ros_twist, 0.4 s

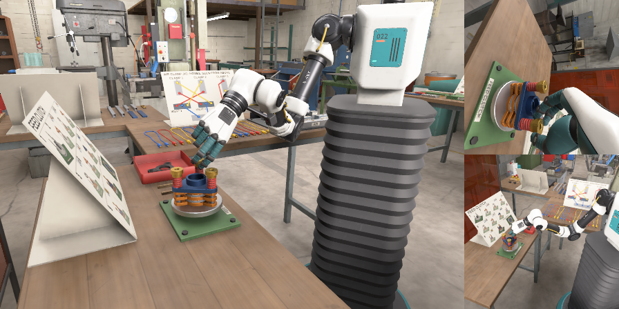R 541 -386 126, 21 -58 -79, 94 35 0, 18, tips 15 29 124, 26 62 125, 5 62 125, -10 43 56, -22 41 51. Base. Camera 1135 -44 373, -87 -38 -33, -40 92 1

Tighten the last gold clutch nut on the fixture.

twist: {linear: {x: 0.002, y: 0.002, z: 0.001}, angular: {x: 0.00, y: 0.00, z: -0.36}}
gripper: {position: 0.003}
thumb: {thumb_x: 0.000, thumb_y: 0.000, thumb_z: 0.000}
index: {index_x: 0.000, index_y: 0.000, index_z: 0.000}
middle: {middle_x: 0.000, middle_y: 0.000, middle_z: 0.000}
ring: {ring_x: 0.000, ring_y: 0.000, ring_z: 0.000}
little: {little_x: 0.000, little_y: 0.000, little_z: 0.000}
cmd_vel: {linear: {x: 0.000, y: 0.000}, angular: {z: 0.000}}
